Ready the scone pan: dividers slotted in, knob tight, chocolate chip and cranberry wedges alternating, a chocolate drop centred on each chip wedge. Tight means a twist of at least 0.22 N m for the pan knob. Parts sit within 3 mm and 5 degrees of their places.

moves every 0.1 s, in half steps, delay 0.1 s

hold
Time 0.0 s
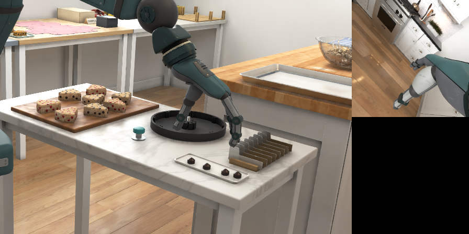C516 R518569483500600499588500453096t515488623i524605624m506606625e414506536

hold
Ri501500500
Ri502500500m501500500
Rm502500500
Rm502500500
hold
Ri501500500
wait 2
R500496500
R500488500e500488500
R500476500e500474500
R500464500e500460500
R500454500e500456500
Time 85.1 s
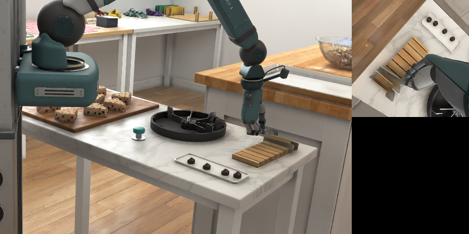C516 R571606616544576548452564440000t515541624i524553625m506554624e498487592

R475452506497466508500
R459464509500448500500i497490496
R447476512500434500500
R443488514500424500500
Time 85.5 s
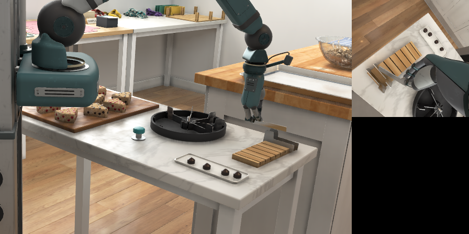C516 R566598617528580553463560429000t515541624i524553625m506554624e494482591

R441492516500418500500
R439492515500416500500
R439492515500416500500
R439492513500416500500
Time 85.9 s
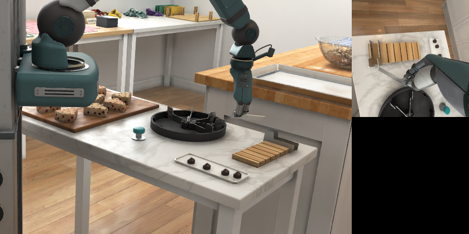C516 R553596620496580560506560420000t515541624i524553625m506554624e489476591

R439492513500416502500
R441492514500418502500
R439494513500418500500
R441494514500418500500
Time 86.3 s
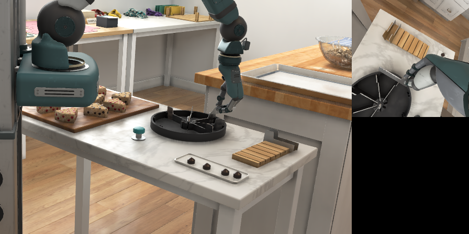C516 R539595623462580547549560437000t515541624i524553625m506554624e484472592

R443496512500420500500
R451508510500430500500
R461522507500446500500
R476542504500466500500
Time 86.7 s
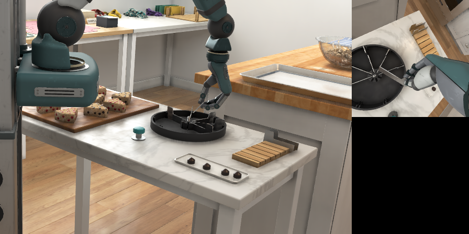C516 R527595624444580521575560473000t515541624i524553625m506554624e479469593

R488552503500482502500
R494536502500492500500
R498514500
Rt502517494i497489496m500494498
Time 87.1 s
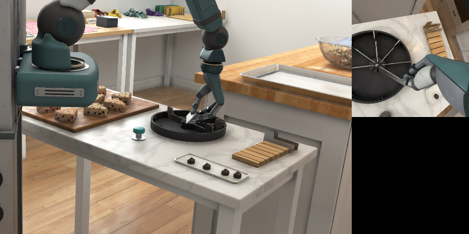C516 R523603625440580510578560486000t515541624i524553625m506554624e483473596

hold
R502500500500502500500
R500502496500510500500
R498504494500516500500
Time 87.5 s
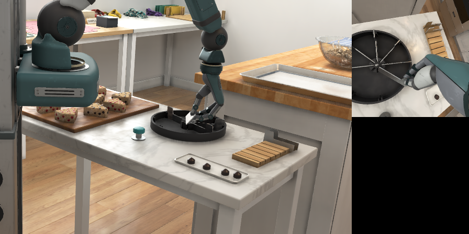C516 R523603624441580511579560486000t514541624i523553626m506555625e483473596

R498506494500514500500
R500510498
R500512498
R500512500
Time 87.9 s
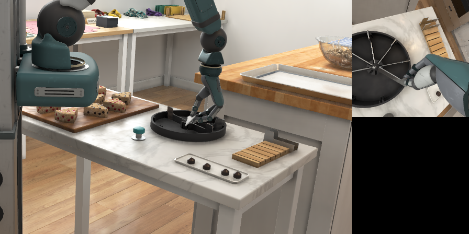C516 R523605624442580516577560479000t514541624i523553626m506555625e484473596

R500514500
R500516500
R500516500
R500514500
